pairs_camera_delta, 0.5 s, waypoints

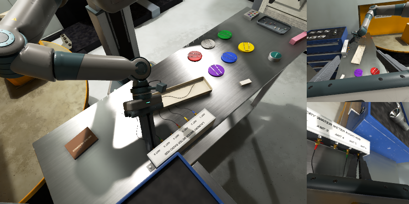R -8 149 581, 16 98 15, -74 22 -63, 7. L 329 -369 564, -68 73 7, -64 -64 43, 128. Camera 600, -10 -54 -84

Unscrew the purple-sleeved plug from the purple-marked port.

R: position x=-1 y=-2 z=+1 rotation rx=-12.1 ry=-13.7 rz=+9.9 grip=-7 | L: position x=-1 y=+1 z=-1 rotation rx=+0.0 ry=+0.0 rz=+0.0
